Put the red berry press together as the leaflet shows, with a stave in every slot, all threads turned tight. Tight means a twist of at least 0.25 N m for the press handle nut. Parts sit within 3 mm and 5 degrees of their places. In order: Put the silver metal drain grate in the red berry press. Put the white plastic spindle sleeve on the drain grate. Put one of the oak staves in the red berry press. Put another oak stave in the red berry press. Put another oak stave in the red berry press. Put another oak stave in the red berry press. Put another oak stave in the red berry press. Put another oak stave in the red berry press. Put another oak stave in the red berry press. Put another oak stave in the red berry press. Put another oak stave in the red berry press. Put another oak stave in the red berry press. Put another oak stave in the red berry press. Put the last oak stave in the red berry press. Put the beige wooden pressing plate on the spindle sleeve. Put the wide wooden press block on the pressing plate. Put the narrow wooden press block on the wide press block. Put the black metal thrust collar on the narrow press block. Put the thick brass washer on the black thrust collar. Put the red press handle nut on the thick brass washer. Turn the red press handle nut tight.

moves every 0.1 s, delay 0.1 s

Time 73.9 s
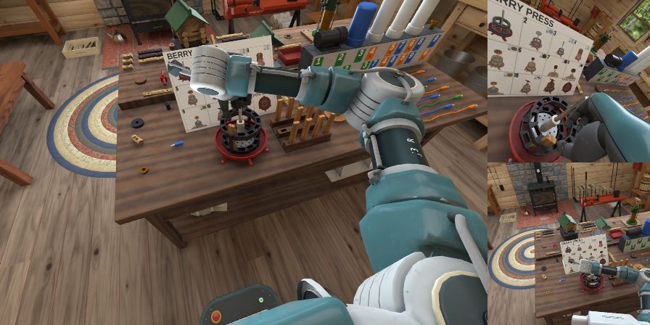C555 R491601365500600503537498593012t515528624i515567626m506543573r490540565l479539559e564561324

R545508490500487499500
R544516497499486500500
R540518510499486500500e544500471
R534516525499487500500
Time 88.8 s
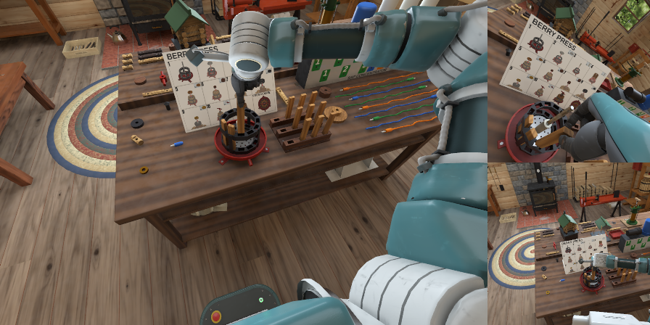C555 R497592365500600500495500600001t515536624i516559625m506545563r490542556l478541551e578533315

R499504498
R500506498
R499506499
R499506499
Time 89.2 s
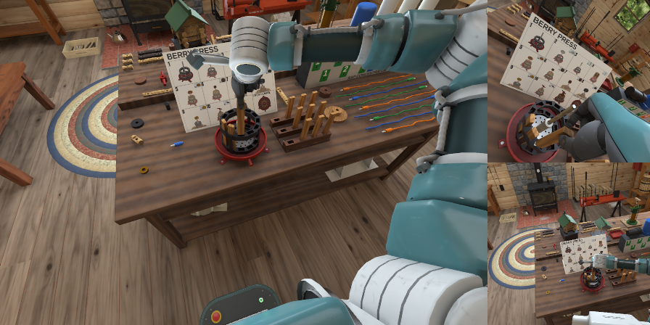C555 R497594365500600500495500600001t515536624i516559625m506545563r490542556l478541551e578534315

R499505499e500500500
R500503498
hold
hold
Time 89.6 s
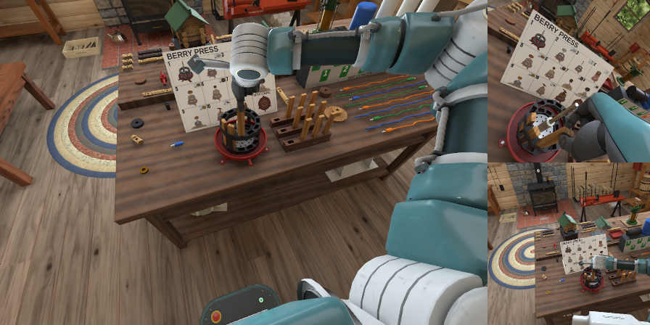C555 R497596365500600500495500600001t515536624i516559625m506545563r490542556l478541551e578534315

R499499499
R499501499
R498513497501501500500
R498526496502503499500
R499536496
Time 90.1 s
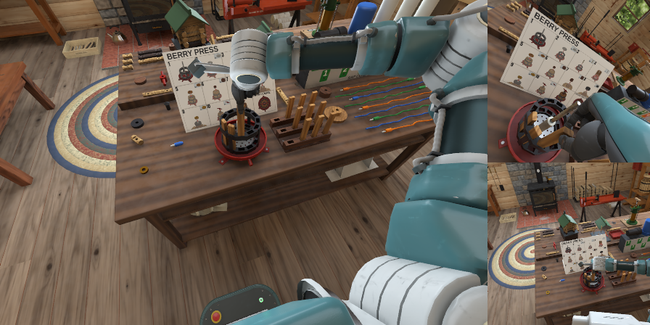C555 R497599365500600501496499600001t515536624i516559625m506545563r490542556l478541551e578535316

R499537497501501500500e497514505
R500530498
R499521499t502507498i501493498r500501500
R499515499t500502499i500498499
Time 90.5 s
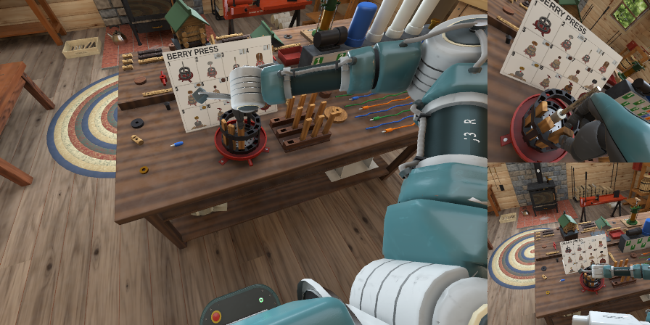C555 R497613364501600502498498600001t515536624i516559625m506545563r490542556l478541551e576540318

R499512498t500499500i500501500r500499500
R500507498t500499500i500501500r500499500
Rt500498500i500502500
Rt500498500i500502500
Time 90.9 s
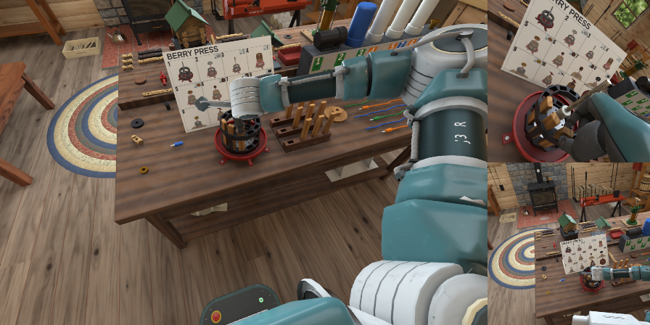C555 R497617364500600502498498600003t515535624i516560625m506545563r490542556l478541551e575543319

R499500499t500497500i500503500
Rt500497500i499502500m500500502r500499502l500499502
Rm500499507r500499506l501498505
Rt500498500i499501500m500499504l500499504
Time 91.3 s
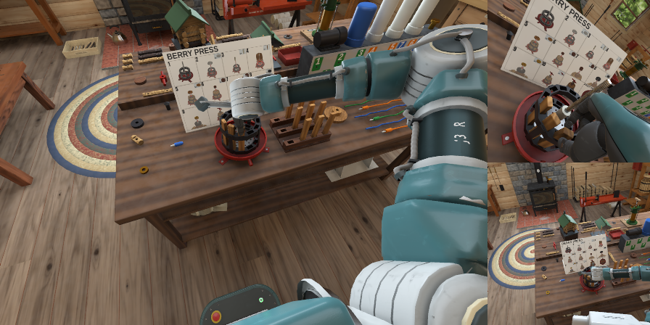C555 R497618364500600502498498600008t515531624i516563625m506545564r491541557l478541552e575543319

R500489498t500496500i500503500m500499507
R501475498500499500500m500501504r500500502l500500502
R513473497500497502500i500502500r500500502e520489487
R529483494499495504500m500500502
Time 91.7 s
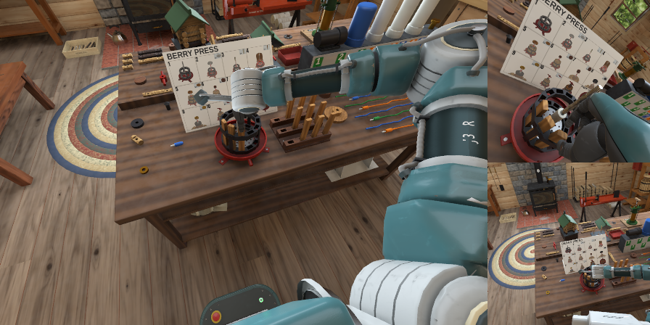C555 R498611364500600502497498600013t515528624i516566625m506544571r491541563l478540556e576542318

R544496497498494505500m500500502r499500502l500500502
R549505504498493505500r499500502
R546509516499493505500m500500502
R541508527499493505500r500500501l501500501e525510477
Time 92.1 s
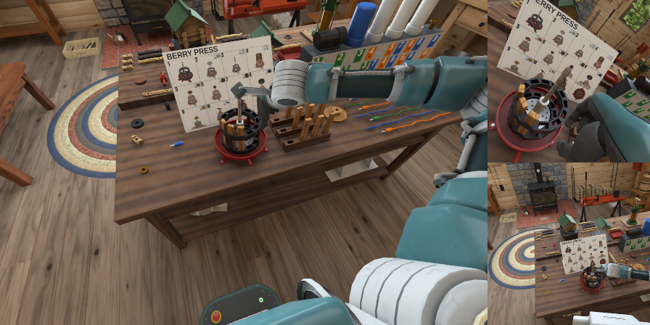C555 R515610365493600500488500599013t515527624i515567625m506544573r490541565l478540558e593543306

R538506534499493505500m500499501e516505484
R538504536499493505500e510505490
R539504536499493505500e505505495
R539504535499493505500
